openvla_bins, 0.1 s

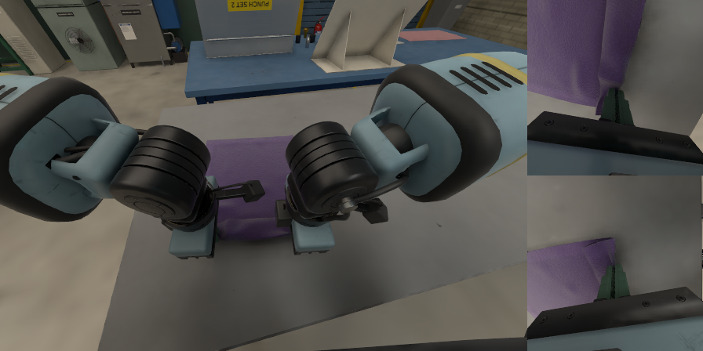R 63 108 364, -1 55 83, 7 83 -55, 3. L -97 112 359, -1 55 84, 4 84 -54, 3. Base. Head -3 48. Camera 377, 0 -67 -74

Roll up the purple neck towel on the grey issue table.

128 128 128 128 128 128 6 128 128 128 128 128 128 7 128 128 128 128 128
